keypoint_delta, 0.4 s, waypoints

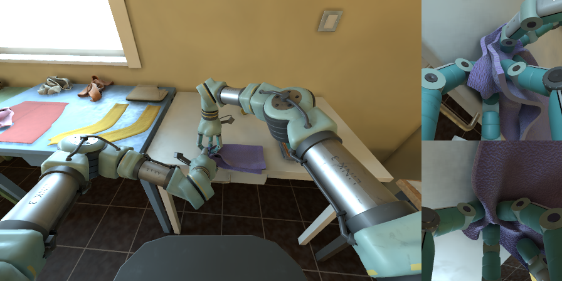R -3 484 492, -1 100 -10, -10 -10 -99, 10, tips 0 -15 145, 11 7 144, -11 6 144. L -18 484 436, 9 50 86, 5 -86 50, 9, tips 0 15 145, 9 -6 143, -10 -7 144. Base. Head 0 41. Camera 1305, 0 66 75, 100 0 0

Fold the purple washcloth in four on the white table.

R504491500494500490496502511t500506497i492495496m508496496 L502490499503508496500492506t500494498i496503498m506504497 B500500500 E500500
